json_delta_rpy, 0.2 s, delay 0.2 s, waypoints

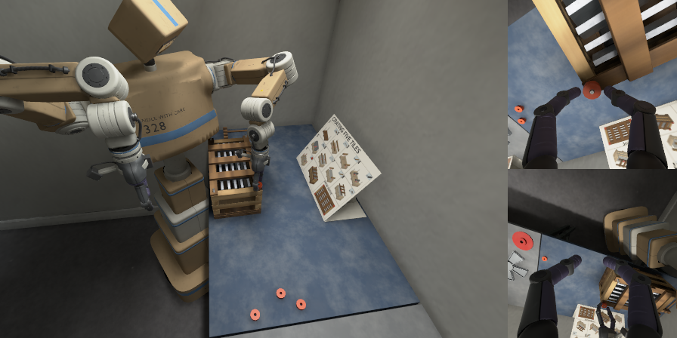R 389 -204 349, 0 0 -100, -97 23 0, 33, tips 0 -25 146, 0 24 146. L 398 171 178, 0 0 -100, -58 81 0, 35, tips 0 26 146, 0 -26 147. Base. Camera 862 -246 821, -56 48 -68, 63 77 2

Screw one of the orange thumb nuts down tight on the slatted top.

{"right": {"position": {"x": 0.2, "y": 0.2, "z": 0.0}, "rotation": {"roll": -0.1, "pitch": 0.0, "yaw": 0.1}, "thumb": {"thumb_x": 0.0, "thumb_y": 0.5, "thumb_z": 0.5}, "index": {"index_x": 0.0, "index_y": 0.1, "index_z": -0.1}}, "left": {"position": {"x": 0.2, "y": -0.2, "z": -4.7}, "rotation": {"roll": 0.0, "pitch": 0.1, "yaw": 49.4}, "thumb": {"thumb_x": 0.0, "thumb_y": -0.7, "thumb_z": -0.1}, "index": {"index_x": 0.0, "index_y": 0.5, "index_z": -0.1}}, "base": {"forward": 0.3, "left": 0.4, "turn_left": 0.0}}
